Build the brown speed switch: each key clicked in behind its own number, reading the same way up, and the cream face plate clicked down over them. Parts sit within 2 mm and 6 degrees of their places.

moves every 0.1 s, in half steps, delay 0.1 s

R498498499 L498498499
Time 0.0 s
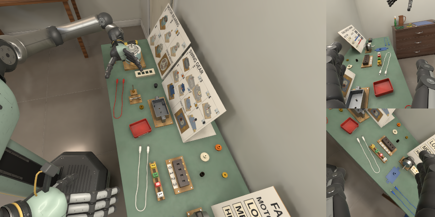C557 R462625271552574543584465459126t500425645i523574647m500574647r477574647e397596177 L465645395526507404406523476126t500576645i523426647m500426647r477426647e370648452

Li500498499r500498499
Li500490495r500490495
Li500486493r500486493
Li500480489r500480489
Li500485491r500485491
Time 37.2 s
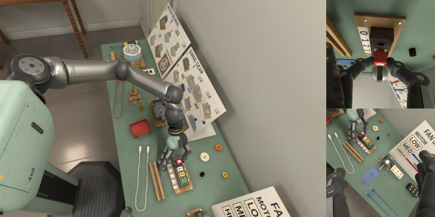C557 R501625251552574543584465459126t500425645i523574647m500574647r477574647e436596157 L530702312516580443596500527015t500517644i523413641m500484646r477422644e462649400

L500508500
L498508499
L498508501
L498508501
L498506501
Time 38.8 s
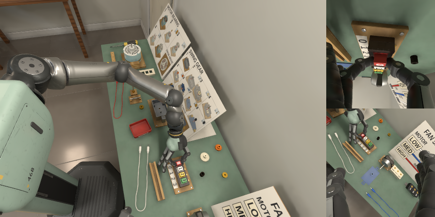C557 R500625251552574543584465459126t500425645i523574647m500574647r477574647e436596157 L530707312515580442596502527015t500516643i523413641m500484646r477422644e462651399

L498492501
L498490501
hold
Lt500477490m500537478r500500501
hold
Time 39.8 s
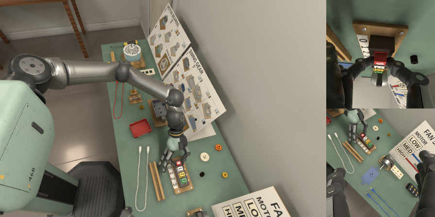C557 R501625251552574543584465459126t500425645i523574647m500574647r477574647e436596157 L530706312514581442596502527021t500520647i523419645m500482648r477423646e462650399

Lt500546497m500451498
Lt500530494i500503500
Lt500518494i500500499m500483495
Lt500510496
L495496503t500504497i500501499m500498498r500501500
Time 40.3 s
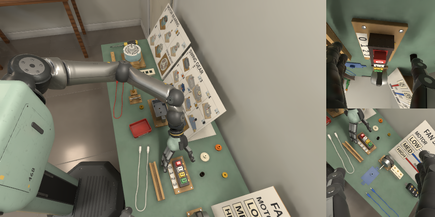C557 R501625251552574543584465459126t500425645i523574647m500574647r477574647e436596157 L530705312514581442596502527125t500571647i523427647m500429648r477426647e462650399

L497476503t500498499i500505500m500504499r500505500
L496454507500498500500t500493500i500508500m500508500r500508500
L487442536503490503500t500491500i500510500m500509500r500510500
L475444570506480508500t500490500i500510500m500510500r500510500e479452556
L467450590505474510500t500492499i500510499m500510499r500511499e468438572
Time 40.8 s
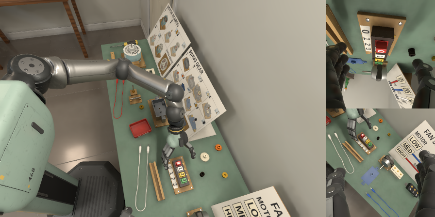C557 R501625250552574543584465459126t500425645i523574647m500574647r477574647e436596157 L529696317516582445595503532112t500566646i523437647m500436647r477436647e460644406

L463460598505472512500t500493499i500510499m500511499r500511499e458442571
L464472602507472512500t500494500i500511500m500511500r500511500e454448564
L466484603507472512500t500494500i500511500m500511500r500510500e450452558
L464494600507472512500t500493499i500511500m500511500r500511500
L464496602507472512500t500491500i500511500m500511500r500511500e443468546
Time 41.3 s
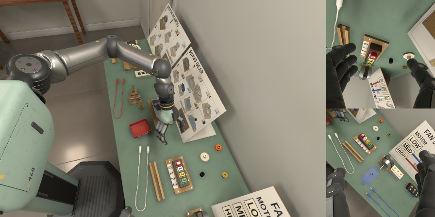C557 R501625251552574543584465459126t500425645i523574647m500574647r477574647e436596157 L520689344521587455582510556086t500557645i523452647m500453647r477452647e446631424

L463498606507472512500t500491500i500505500m500505500r500505500e444462542
L465498604507472512500t500490500i500504500m500504500r500504500e444468536
L466498603507472512500t500490500
L465498604507472512500t500499500i500502500m500502500r500502500
L464498602507474510500t500492499i500507499m500507499r500507499
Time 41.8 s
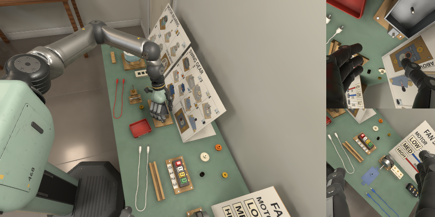C557 R501625251552574543584465459126t500425645i523574647m500574647r477574647e436596157 L511689373521592466563514577066t500544645i523461647m500461646r477461646e430623434

L464498602507472510500t500499500i500501500m500501500r500501500
L464498602507472512500
L466498603507472512500t500498500
L466498603509472511500
L466498603509472511500m500499500
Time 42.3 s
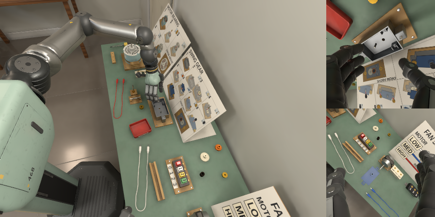C557 R501625251552574543584465459126t500425645i523574647m500574647r477574647e436596157 L503689402519595477539514591062t500542645i523462647m500462646r477462646e417618439

L465496604507470512500
L467498599507472512500
L470498587507476510500
Re502500501 L475500572506480508500e489482503
Re500500500 L476500566505482506500e491476502
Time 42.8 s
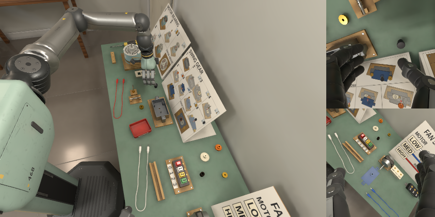C557 R501625251552574543584465459126t500425645i523574647m500574647r477574647e436596157 L494689428513598487514511598061t500540645i523462647m500462646r477462646e412614440

Re500500500 L476498566505482506500e496478501
Re501500502 L476500562504482507500e502484501
L478500560504482507500e504486499
Re501498502 L477508572506478508500e511488499
L471524583509474513500
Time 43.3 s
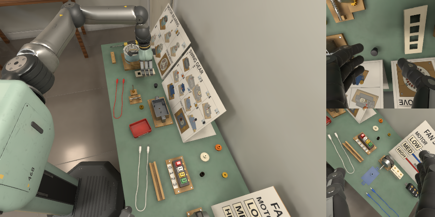C557 R501624251552574543584465459126t500425645i523574647m500574647r477574647e436595157 L489689446509599493496508600061t500540645i523462647m500462646r477462646e411610440

L476548576509474511500
L479576556507476510500
L488576534505482506500
L490558520505488504500
L495530509504494501500
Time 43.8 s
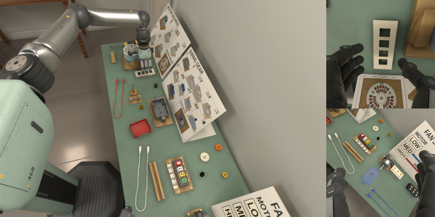C557 R501625251552574543584465459126t500425645i523574647m500574647r477574647e436596157 L484705463501600499475501597061t500540645i523462647m500462646r477462646e417612439

hold
hold
L497498497500500500500
hold
L499506498
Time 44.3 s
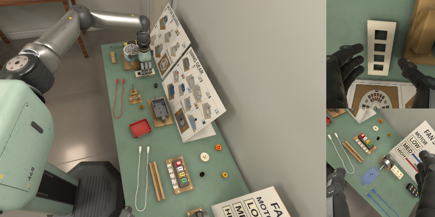C557 R501625251552574543584465459126t500425645i523574647m500574647r477574647e435596157 L483708463500600500474500597061t500540645i523462647m500462646r477462646e418612439

L500518494
L498522493
L497520495
L499518498
L499518498i500501500m500501500r500501500
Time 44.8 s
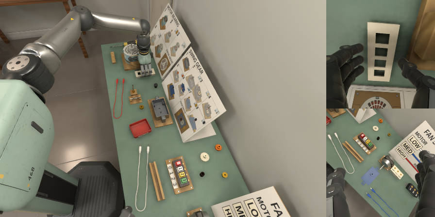C557 R501625251552574543584465459126t500425645i523574647m500574647r477574647e436596157 L484713463500600500474500597061t500540645i523462647m500462646r477462646e419614438

L498512499t500496500i500504500m500504500r500504500
L498504499t500492500i500508500m500508500r500508500
Lt500489500i500505500m500506500r500505500
Lt500495500i500505500m500505500r500505500
Lt500499500i500505500m500505500r500505500
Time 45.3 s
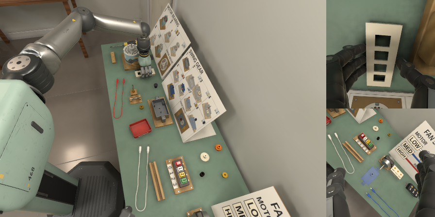C557 R501625251552574543584465459126t500425645i523574647m500574647r477574647e435596157 L484716463500600500474500597049t500534645i523467647m500468646r477467647e419614438

L499498498t500490498i500506499m500506499r500506499
Lt500474492i500512497m500512497r500512497
Lt500460483i500519495m500518495r500518495
Lt500460482i500520494m500519494r500519494
L497496495t500461483i500521494m500521494r500521494
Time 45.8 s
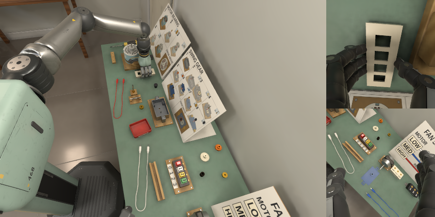C557 R501625251552574543584465459126t500425645i523574647m500574647r477574647e435596157 L484716463500600500474500597044t500532644i523469646m500469646r477469646e419614438

Lt500463484
Lt500464485
Lr500520495
hold
L498494499
L498482499t500465486i500520495m500520495
L499466498
